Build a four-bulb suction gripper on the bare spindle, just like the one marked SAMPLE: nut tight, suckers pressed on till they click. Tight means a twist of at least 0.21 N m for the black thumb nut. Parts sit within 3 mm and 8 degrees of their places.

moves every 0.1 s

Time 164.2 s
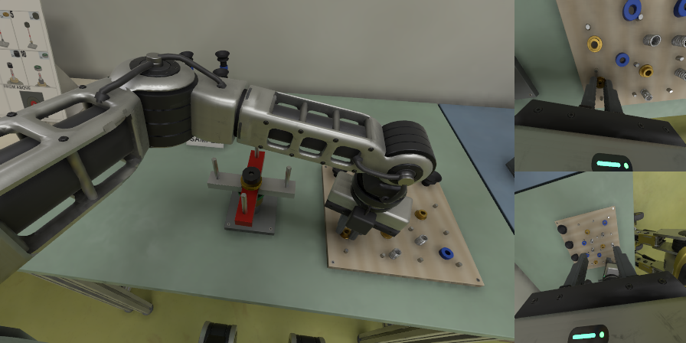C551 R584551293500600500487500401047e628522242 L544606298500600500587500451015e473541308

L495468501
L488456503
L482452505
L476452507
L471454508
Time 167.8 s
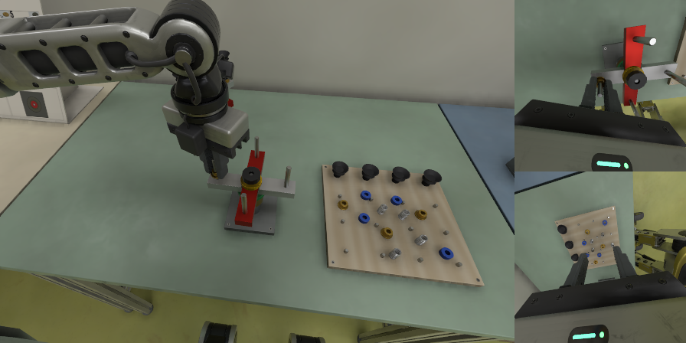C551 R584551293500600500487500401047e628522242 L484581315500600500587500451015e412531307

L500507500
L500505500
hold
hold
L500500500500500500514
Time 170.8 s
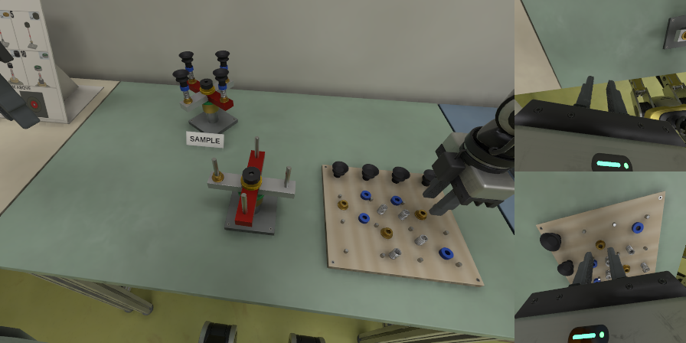C551 R584598307500600500487500401027e627534250 L423551314500600500587500451025e376525267

R501521499
R500520500
R500514500
R500507500
R500502500
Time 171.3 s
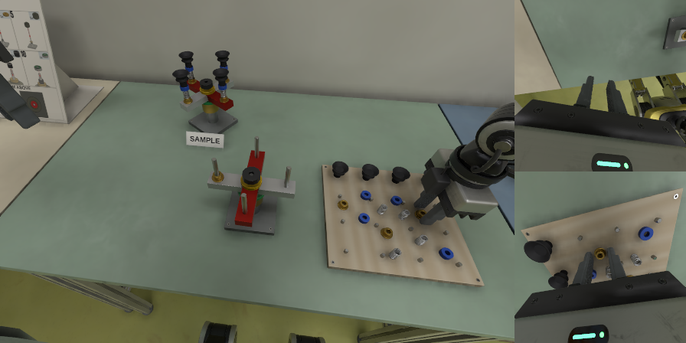C551 R584607307500600500487500401027e626537250 L423551314500600500587500451025e376525267

hold
R500500500500500500473
hold
R500500500
hold
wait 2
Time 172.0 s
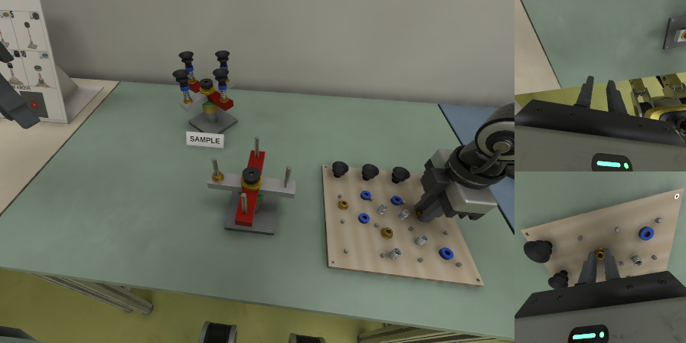C551 R584607307500600500487500401015e626537250 L423551314500600500587500451025e376525267

R496485499
R490471499
R476465497
R462467495
R453470494e488491529
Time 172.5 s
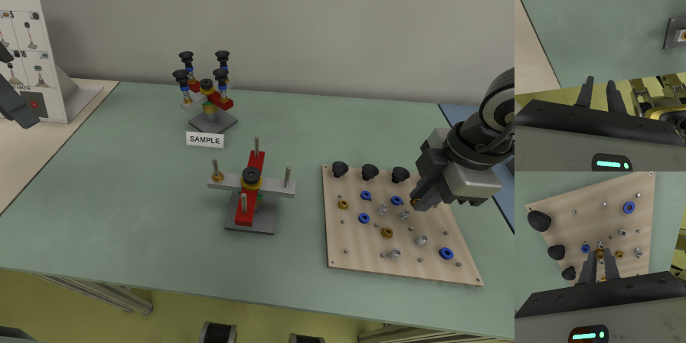C551 R572592306500600500487500401015e625534254 L423551314500600500587500451025e376525267

R450473494 Le500498498
R449476494
R449477494
R448479493
R448480493
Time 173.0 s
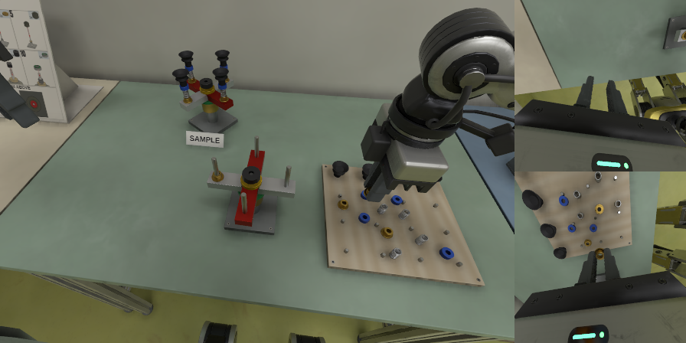C551 R545579302501600500487500401015e613529274 L423551314500600500587500451025e376524267

R447481493
R447481494
R447483494
R447484493
R446485493
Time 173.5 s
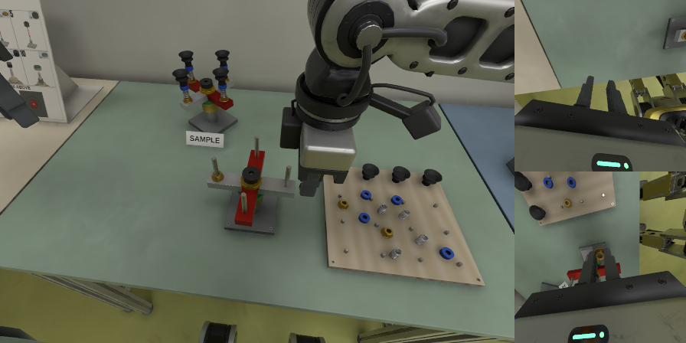C551 R516570299501600500487500401015e590524292 L423551314500600500587500451025e376524267

R446487493
R450493494
R458499495
R476504497
R492506499
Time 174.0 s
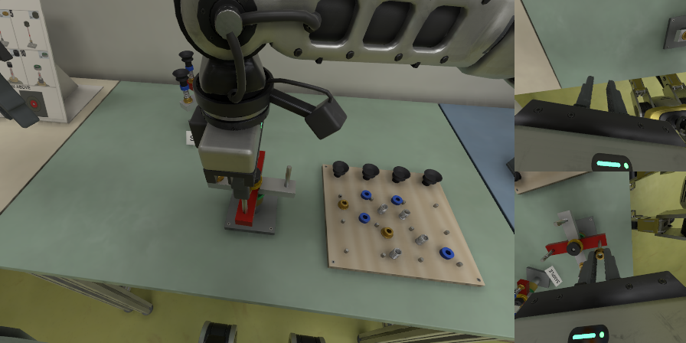C551 R496568297501600500487500401015e568521299 L423551314500600500587500451025e376524267

R500505500
hold
hold
hold
R500501501
R500503501
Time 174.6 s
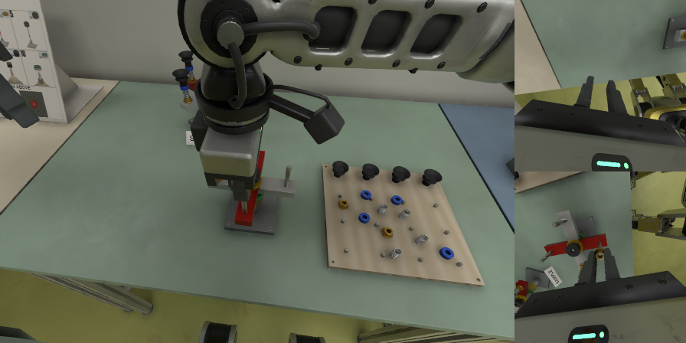C551 R496569297500600500487500401015e568521299 L423551314500600500587500451025e376524267

R500506501
R500507500
R500509500
R500510500
R500510500
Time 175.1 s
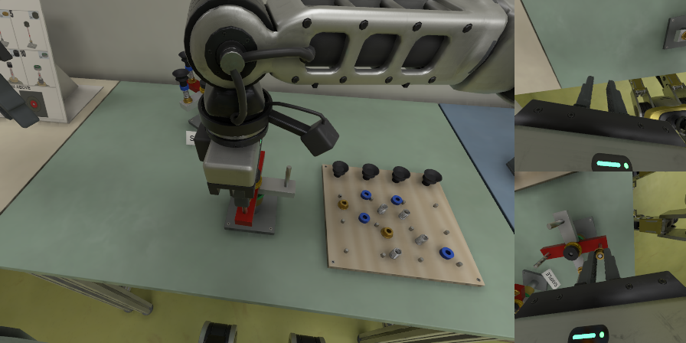C551 R496573297500600500487500401015e568524300 L423551314500600500587500451025e376524267

R500510500
R500510500
R500510500
R500511500
R500511500
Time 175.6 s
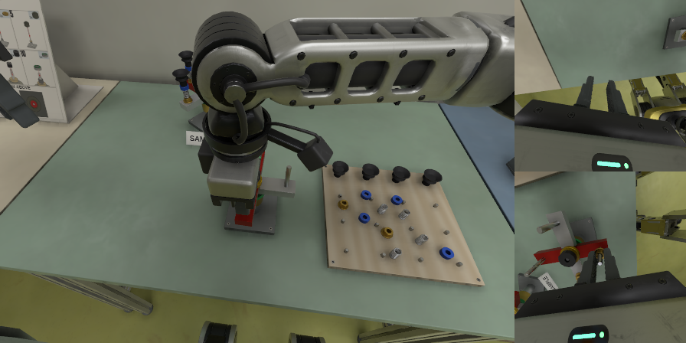C551 R496579297500600500487500401015e568527300 L423551314500600500587500451025e376524267

R500510500
R500509500
R500508500
R500505500
R500502500
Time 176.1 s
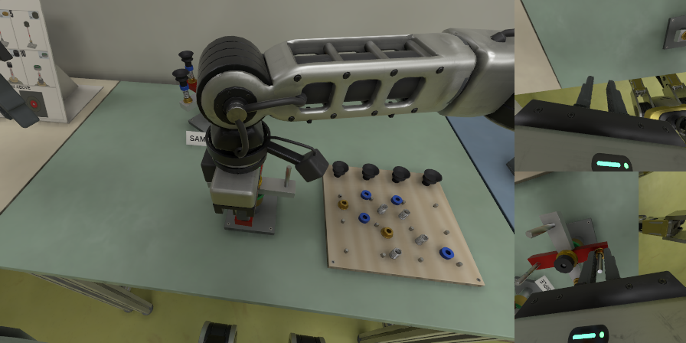C551 R496584297500600500487500401015e568529300 L423551314500600500587500451025e376524267

hold
hold
R500500500500500500514
R500500500500500500510
hold
hold
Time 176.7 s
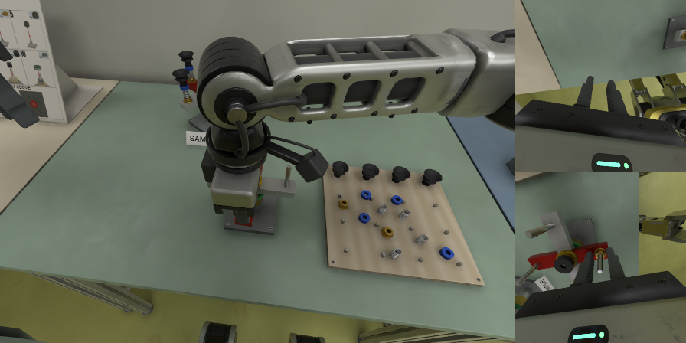C551 R496584297500600500487500401025e568529300 L423551314500600500587500451025e376524267

R500491500
R500475500
R507464503500496500500
R520463507500488500500
R535473511500480500500
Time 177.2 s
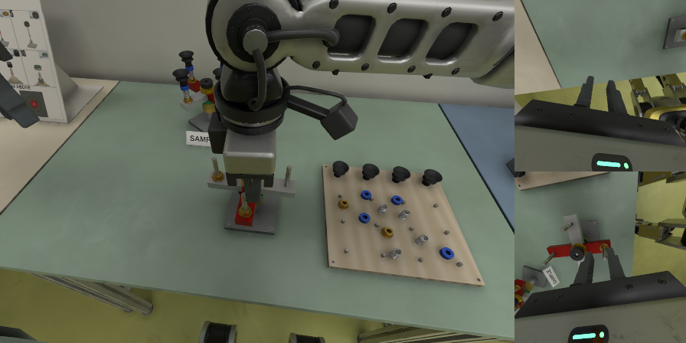C551 R502569299500600500499500400025e572523299 L423551314500600500587500451025e376524267

R547487515500475500500
R552500517500473500500
R554510518499472499500
R551519517499471499500e542511478
R548527516500471500500
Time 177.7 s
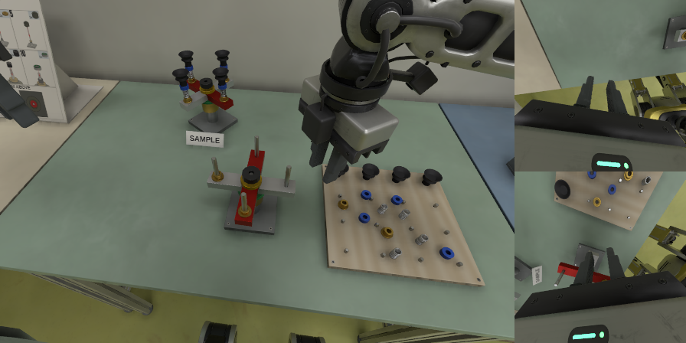C551 R529573308500600500547500412025e596526289 L423551314500600500587500451025e376524267

R543534514500471500500
R537541512500471499500
R530544510501473499500
R522543507501475500500
R514533504500482500500
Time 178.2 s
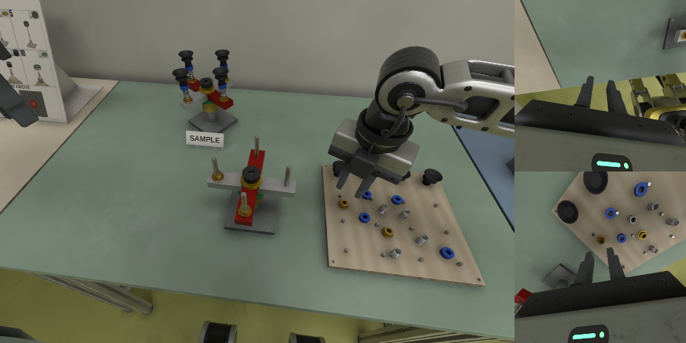C551 R546594313500600500583500444025e608536279 L423551314500600500587500451025e376524267

R506516502500491500500
hold
hold
hold
hold
R500509501
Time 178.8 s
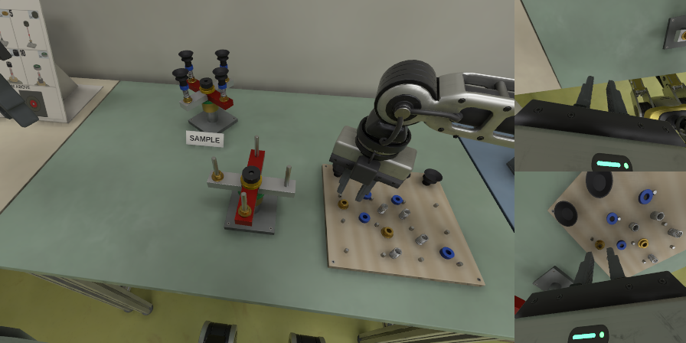C551 R546597313500600500585500448025e609538278 L423551314500600500587500451025e376524267

R500518501
R500522500
R500520500
R499514500
R500507500
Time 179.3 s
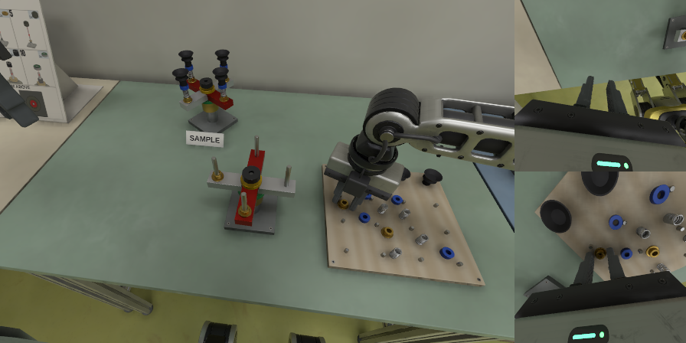C551 R546606313500600500585500448025e608542277 L423551314500600500587500451025e376524267

R500502500
hold
R500500500500500500475
hold
hold
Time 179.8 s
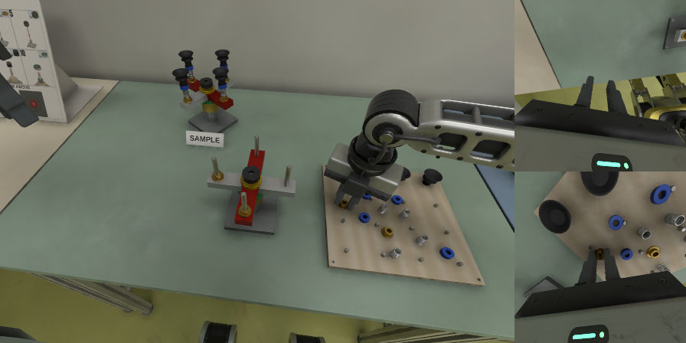C551 R546606313500600500585500448014e608542277 L423551314500600500587500451025e376524267

hold
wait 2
R497484501
R493468502
R482459505
R472459508
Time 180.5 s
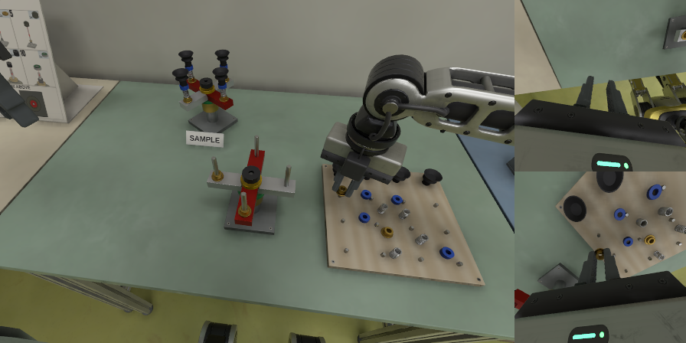C551 R541593315500600500585500448014e606538280 L423551314500600500587500451025e376524267

R464460512
R460462513e466478526
R457465513e461479525
R456468513
R454471513
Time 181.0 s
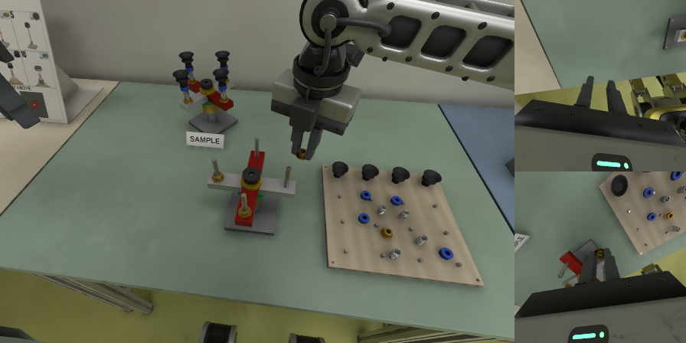C551 R519575322500600500585500448014e588528294 L423551314500600500587500451025e376524267

R454473514
R456481513
R462491512
R478500507
R493505503
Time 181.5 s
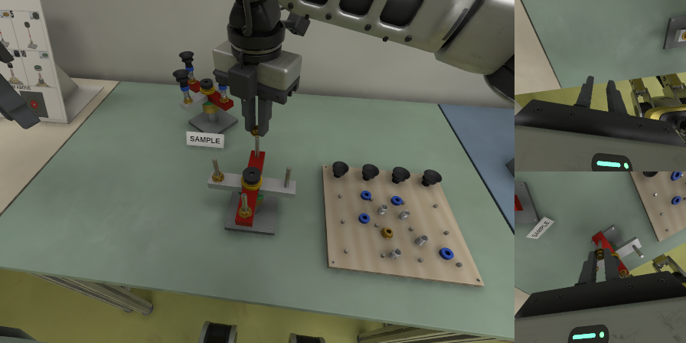C551 R501569327500600500585500448014e567523300 L423551314500600500587500451025e376524267

hold
hold
hold
R500502500
R500504500
R500506499
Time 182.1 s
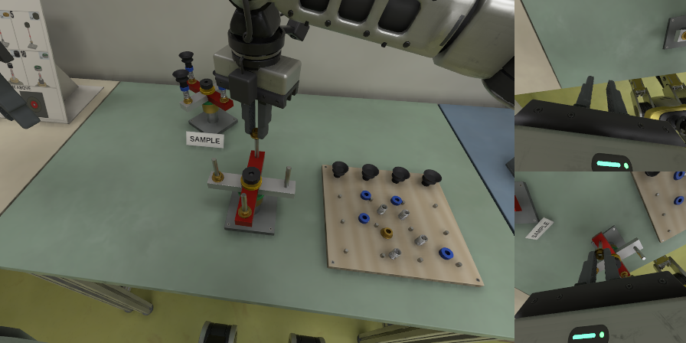C551 R501570327500600500585500448014e567524300 L423551314500600500587500451025e376524267

R500508499
R501509500
R500511500
R500511500
R500510500
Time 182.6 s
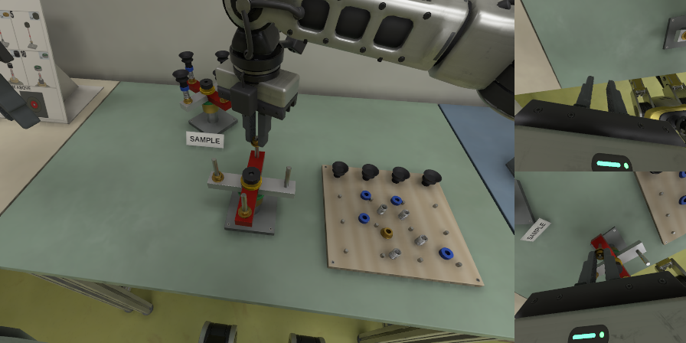C551 R501575327500600500585500448014e568527300 L423551314500600500587500451025e376524267

R500510500
R500510500
R500510500
R500510500
R500510500
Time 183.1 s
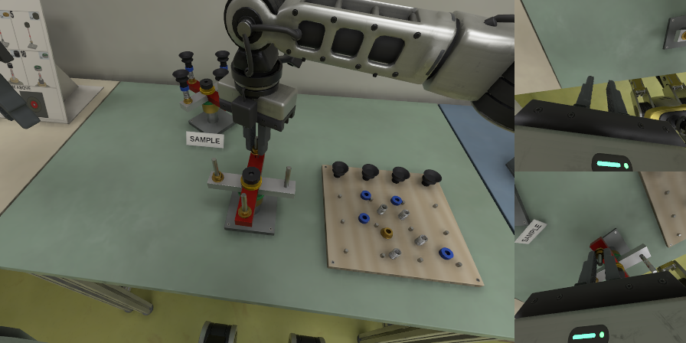C551 R501581327500600500585500448014e568530300 L423551314500600500587500451025e376524267

R500510500
R500508500
R500505500
R500502500
R500501500
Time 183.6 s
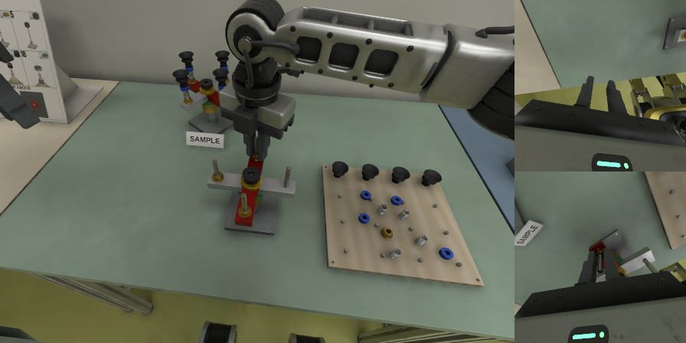C551 R501584327500600500585500448014e568531300 L423551314500600500587500451025e376524267

hold
hold
R500500500500500500514
R500500500500500500510
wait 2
R500491500
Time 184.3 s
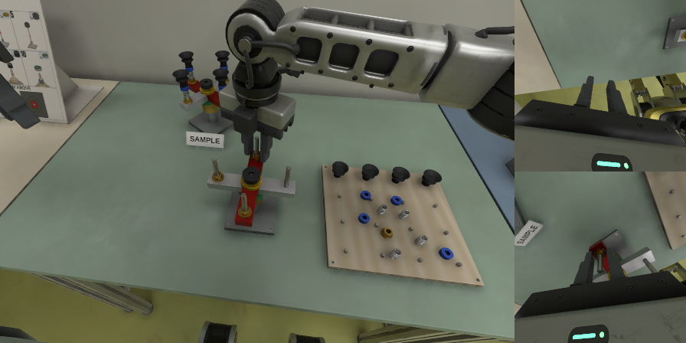C551 R501584327500600500585500448024e568531300 L423551314500600500587500451025e376524267

R500476500
R506465497500498500500
R517464492500495500500
R530476486500491500500
R545492480500489499500
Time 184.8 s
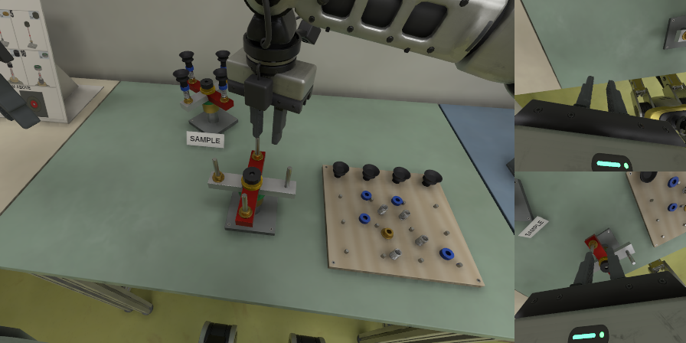C551 R508570324499600500589501454024e575524298 L423551314500600500587500451025e376524266

R550509477499487499500
R550517477499487499500
R549520477499487500500
R549521477499487500500
R548523477499486499500
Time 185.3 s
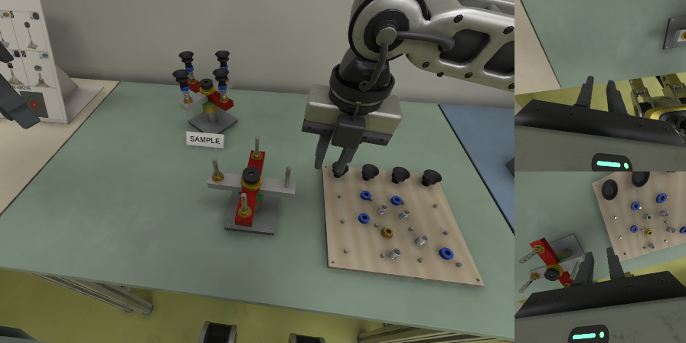C551 R534577312499600500597501476024e601530286 L423551314500600500587500451025e376524267

R547524478500486499500
R546525478500487500500
R546527478500487500500
R541529481499488499500
R534529484499489499500
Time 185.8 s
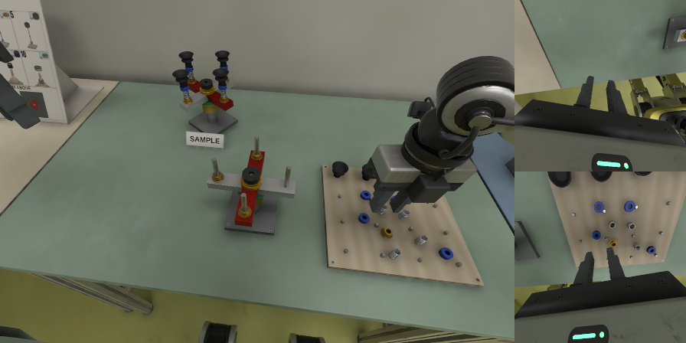C551 R558591300500600500600500501024e620536264 L423551314500600500587500451025e376524267

R522522489500492500500
R510511495
hold
hold
hold
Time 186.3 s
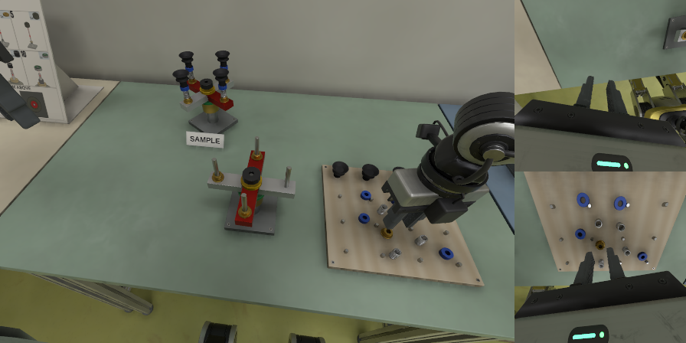C551 R564597297500600500600500508024e623537257 L423551314500600500587500451025e376524267

hold
R500508500
R500517500
R500522500
R500521500
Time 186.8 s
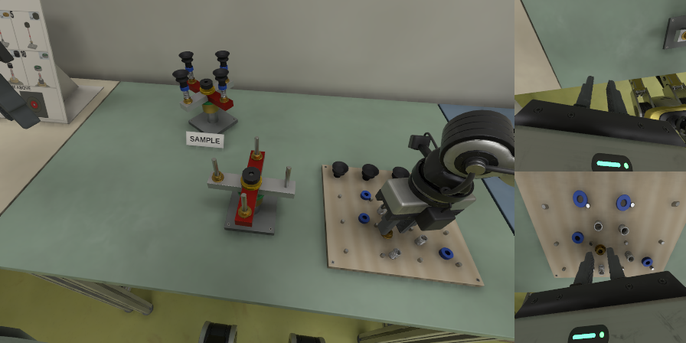C551 R564603297500600500600500508024e623539257 L423551314500600500587500451025e376524267

R500514500
R500507500
hold
hold
R500500500500500500475
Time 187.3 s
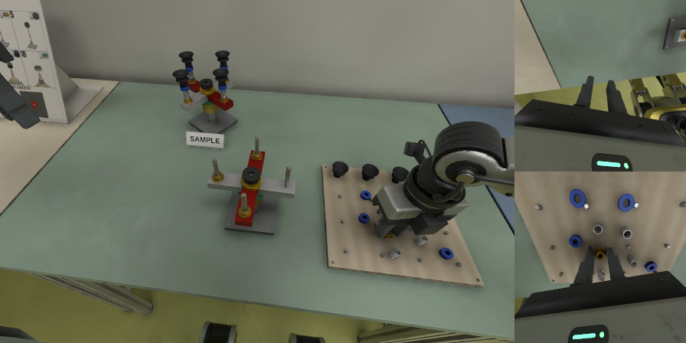C551 R564607297500600500600500508020e623541257 L423551314500600500587500451025e376524267

hold
hold
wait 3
R499487500
R496473501
R485464504e495485515
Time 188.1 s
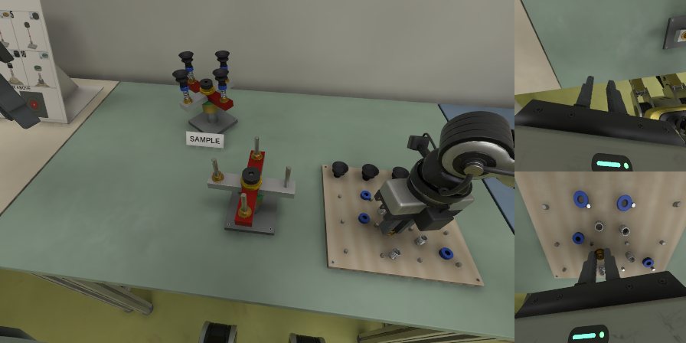C551 R563601298500600500600500508015e623539258 L423551314500600500587500451025e376524267

R474462506
R467464508
R464467509
R461469510
R460471510
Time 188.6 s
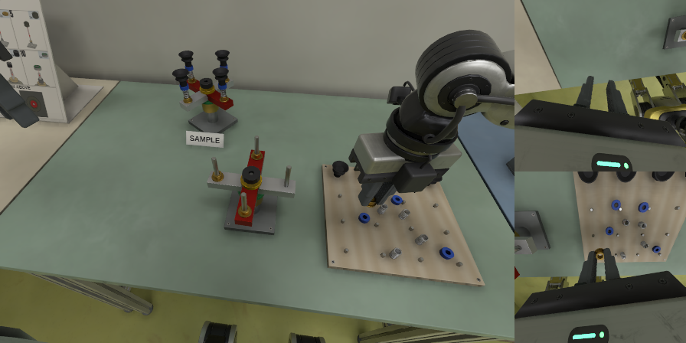C551 R548584301500600500600500508015e612532275 L423551314500600500587500451025e376524267

R459473510
R458474510
R456476510
R457479510
R460487509
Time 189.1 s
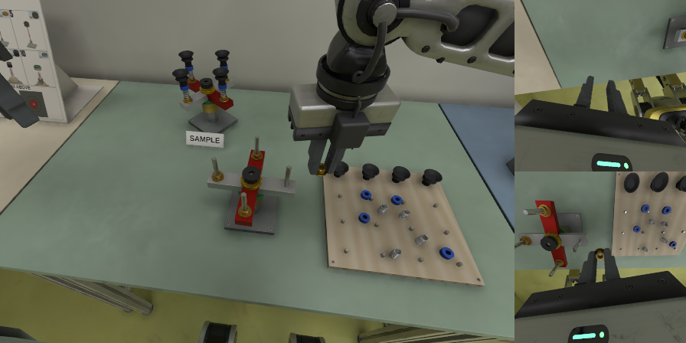C551 R523569308500600500600500508015e592525291 L423551314500600500587500451025e376524267

R466495508
R480502505
R493505502
hold
hold
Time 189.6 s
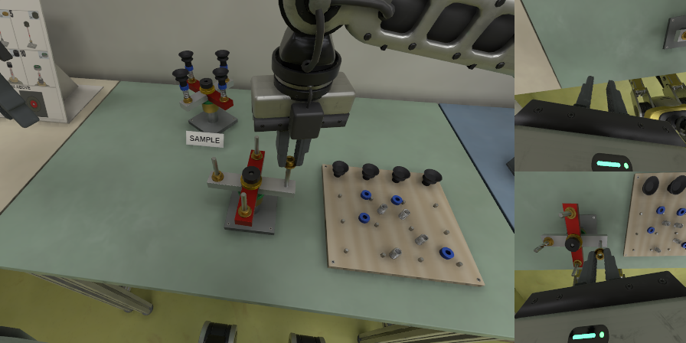C551 R514569310500600500600500508015e584525295 L423551314500600500587500451025e376524267

hold
R500502500
R500504500
R500506500
R500507500
